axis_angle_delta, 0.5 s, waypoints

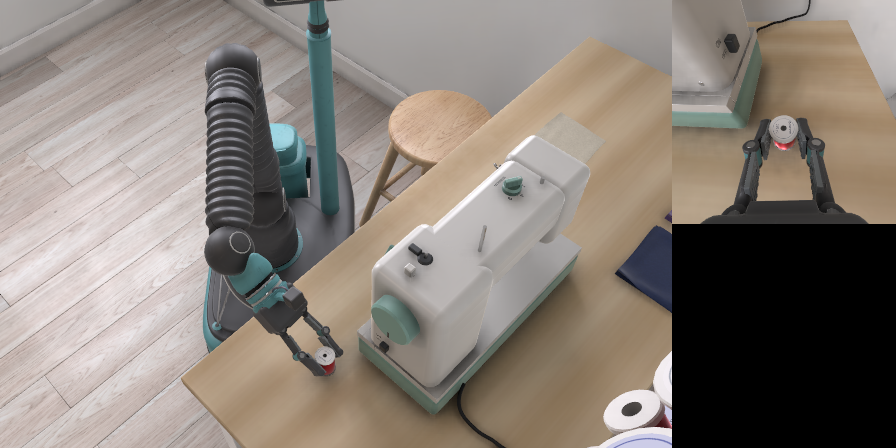R 594 171 42, 54 63 -56, 76 -65 0, 32. Camera 1099 227 1068, -60 -3 -80, 0 100 -4

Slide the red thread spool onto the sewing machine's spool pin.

position: -4.1 1.0 17.7; rotation: 0.08 0.03 1.00 4.0; gripper: 2.0
